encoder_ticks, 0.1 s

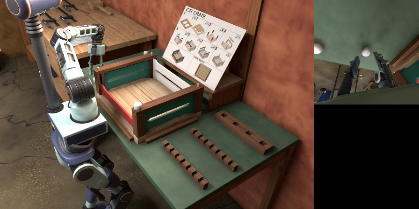R joints 92 -67 116 69 55 96 -10, 288 465 69, -27 -21 -94, 62 -78 0, 53. Torso joints 363. Base. Camera -309 -1140 1001, 46 67 -58, 83 -56 0
3099,1287,3370,2831,2672,3143,1935,53,363,0,0,2048

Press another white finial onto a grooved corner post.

3098,1287,3369,2831,2672,3143,1935,53,363,0,0,2048
